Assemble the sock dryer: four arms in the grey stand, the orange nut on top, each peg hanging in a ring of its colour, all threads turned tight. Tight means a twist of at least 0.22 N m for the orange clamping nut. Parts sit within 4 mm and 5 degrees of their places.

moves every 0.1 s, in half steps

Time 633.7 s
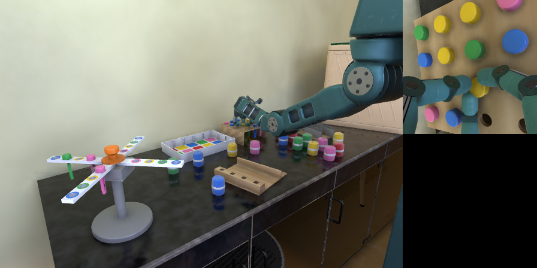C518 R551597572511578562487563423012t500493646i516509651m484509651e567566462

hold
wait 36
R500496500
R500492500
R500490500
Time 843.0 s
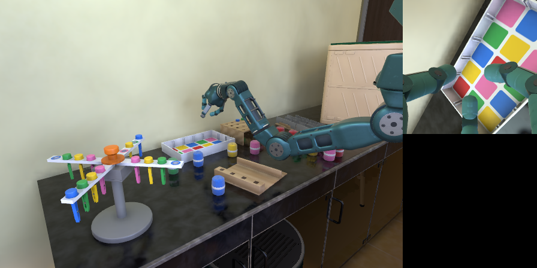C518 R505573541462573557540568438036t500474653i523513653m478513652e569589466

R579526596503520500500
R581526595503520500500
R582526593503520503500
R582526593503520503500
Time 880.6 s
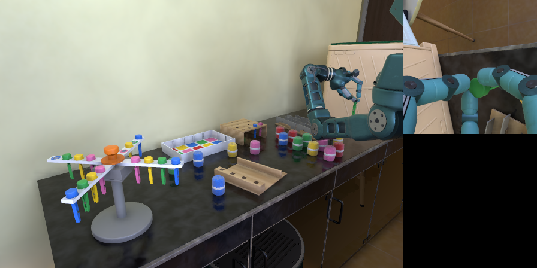C518 R670561532571570493431572507013t500491647i516509651m484509651e620583495

hold
hold
R500500500
hold
R501500501
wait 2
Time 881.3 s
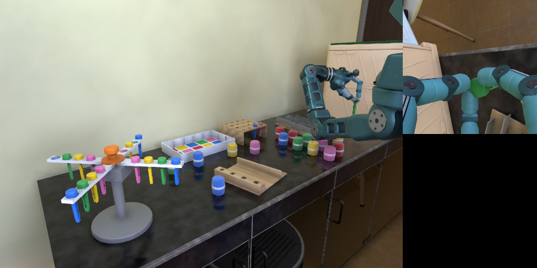C518 R670561533572570493431572507013t500491647i516509651m484509651e620583495

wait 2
R499492499e500492500
R500480500e500480500
R500466500e500464500
R499454501e499454501
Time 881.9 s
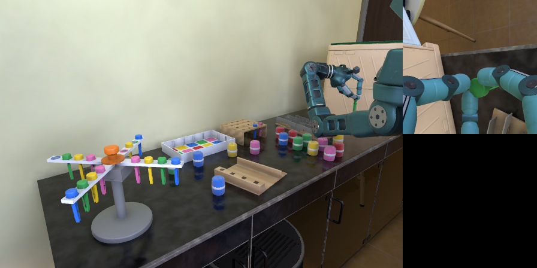C518 R670557533572569493431572507013t500491647i516509651m484509651e620579495

R497442500e499446504
R499450499e499454501
R500456500e500456500
R500456500e500456500
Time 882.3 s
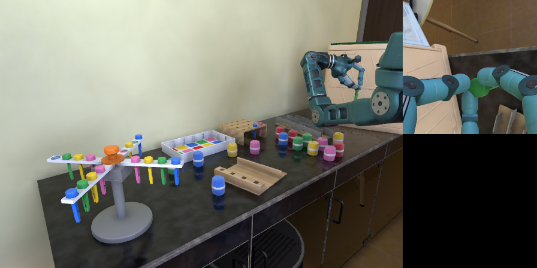C518 R669546533572569493431572507013t500491647i516509651m484509651e620569495

R500456500e500456500
R500458500e500458500
R500460500e500460500
R500460500e500460500
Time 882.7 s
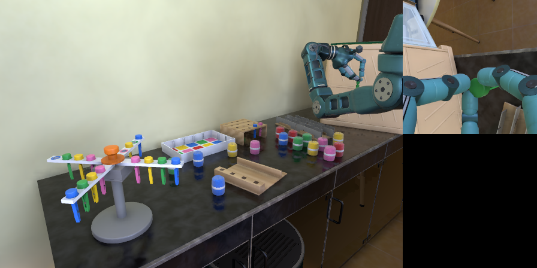C518 R669537533572570493431572507013t500491647i516509651m484509651e620560495

R500462500e500460500
R500468500e500466497
R500482500e501480496
hold
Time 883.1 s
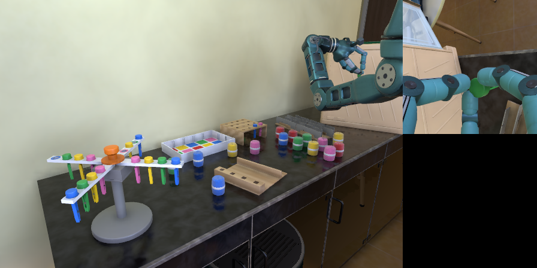C518 R669530533572570493431572507013t500491647i516509651m484509651e620553495

hold
R501500499
R501498499
hold
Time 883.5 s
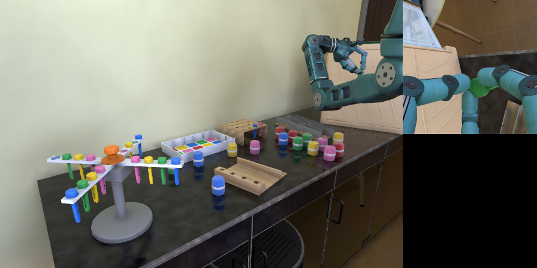C518 R670531533572570493431572507013t500491647i516509651m484509651e620553495

B499500503
B497500508
B494500517
B491500526
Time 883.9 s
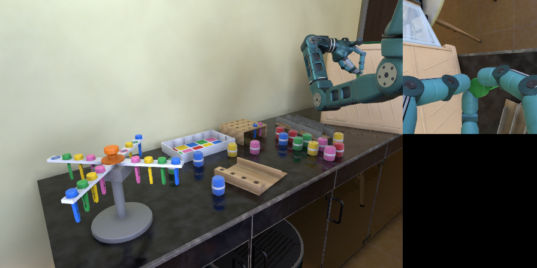C518 R667531532572570495431572505013t500491647i516509651m484509651e618553493

R499498499 B488500535
B486499543
R497500500 B483499551
B480499557
